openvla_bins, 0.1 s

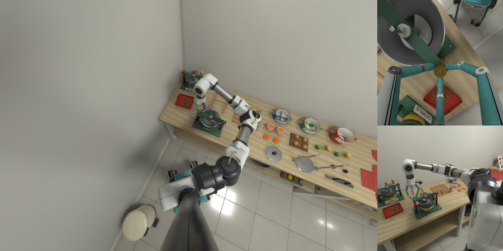R 81 -119 1034, 0 40 92, -100 -8 4, 28, tips 0 -20 199, 18 10 200, -18 10 200. Camera 1892, 0 -40 -92

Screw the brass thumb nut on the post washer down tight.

127 128 128 128 110 86 48 128 127 128 129 128 128 127 129 128
